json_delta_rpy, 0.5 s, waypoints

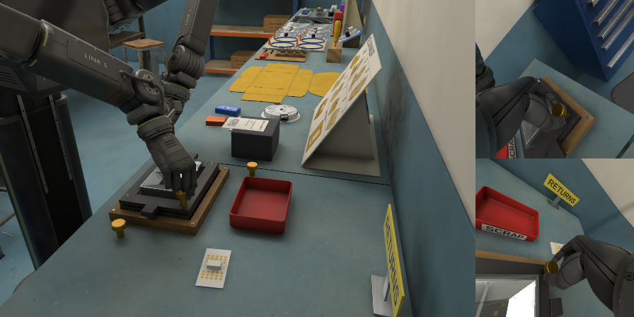R 541 -124 78, -1 0 -100, 96 -28 -1, 11, tips 14 23 104, 13 56 105, 5 36 60, -8 34 53, -18 33 48. L 381 10 78, 0 0 -100, 0 100 0, 12, tips 10 -21 105, 13 -53 105, 5 -37 59, -8 -34 53, -17 -33 48. Base. Camera 929 -600 473, -43 77 -47, 87 49 -1

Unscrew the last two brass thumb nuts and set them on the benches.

{"right": {"position": {"x": -0.2, "y": -1.4, "z": 0.3}, "rotation": {"roll": 0.2, "pitch": -0.3, "yaw": 18.5}, "grip": 0.00, "thumb": {"thumb_x": 0.4, "thumb_y": 12.2, "thumb_z": -3.1}, "index": {"index_x": 1.8, "index_y": -14.2, "index_z": -4.2}, "middle": {"middle_x": 0.0, "middle_y": 0.1, "middle_z": -4.8}, "ring": {"ring_x": 0.0, "ring_y": 0.0, "ring_z": -2.0}, "little": {"little_x": 0.9, "little_y": 0.0, "little_z": -3.1}}, "left": {"position": {"x": -0.1, "y": 1.4, "z": 0.3}, "rotation": {"roll": 0.5, "pitch": -0.1, "yaw": 18.0}, "grip": 0.00, "thumb": {"thumb_x": 5.0, "thumb_y": -17.0, "thumb_z": -5.0}, "index": {"index_x": 2.0, "index_y": 12.3, "index_z": -4.1}, "middle": {"middle_x": 0.0, "middle_y": -0.1, "middle_z": -4.0}, "ring": {"ring_x": 0.0, "ring_y": 0.0, "ring_z": -2.8}, "little": {"little_x": 0.1, "little_y": 0.0, "little_z": -2.7}}}
